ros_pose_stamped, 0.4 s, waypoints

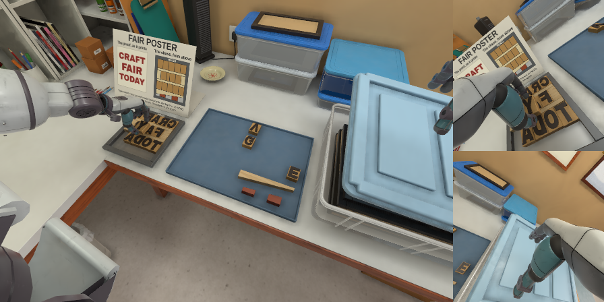R 651 -168 1198, 0 0 -100, 100 0 0, 119, tips 21 -14 152, 30 130 154, 6 130 155. L 497 618 871, 6 1 -100, -99 -12 -6, 28, tips 21 -25 153, 22 -91 154, 9 -55 79. Camera 164 37 1464, 52 30 -80, 50 -87 0
right_pose: {position: {x: 0.6513, y: -0.1680, z: 1.1985}, orientation: {x: -0.707, y: -0.707, z: -0.001, w: 0.002}}
right_gripper: {position: 0.1190}
right_thumb: {thumb_x: 0.0213, thumb_y: -0.0136, thumb_z: 0.1519}
right_index: {index_x: 0.0299, index_y: 0.1296, index_z: 0.1536}
right_middle: {middle_x: 0.0058, middle_y: 0.1303, middle_z: 0.1545}
left_pose: {position: {x: 0.4970, y: 0.6176, z: 0.8711}, orientation: {x: -0.747, y: 0.664, z: -0.018, w: 0.026}}
left_gripper: {position: 0.0278}
left_thumb: {thumb_x: 0.0211, thumb_y: -0.0249, thumb_z: 0.1533}
left_index: {index_x: 0.0218, index_y: -0.0909, index_z: 0.1544}
left_middle: {middle_x: 0.0087, middle_y: -0.0553, middle_z: 0.0785}

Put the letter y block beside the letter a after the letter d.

right_pose: {position: {x: 0.6512, y: -0.1680, z: 1.1986}, orientation: {x: -0.707, y: -0.707, z: 0.000, w: 0.002}}
right_thumb: {thumb_x: 0.0212, thumb_y: -0.0135, thumb_z: 0.1519}
right_index: {index_x: 0.0300, index_y: 0.1295, index_z: 0.1536}
right_middle: {middle_x: 0.0057, middle_y: 0.1302, middle_z: 0.1545}
left_pose: {position: {x: 0.4522, y: 0.6999, z: 0.8613}, orientation: {x: -0.751, y: 0.660, z: -0.019, w: 0.025}}
left_gripper: {position: 0.0128}
left_thumb: {thumb_x: 0.0216, thumb_y: -0.0373, thumb_z: 0.1515}
left_index: {index_x: 0.0232, index_y: -0.0792, index_z: 0.1526}
left_middle: {middle_x: 0.0087, middle_y: -0.0554, middle_z: 0.0784}
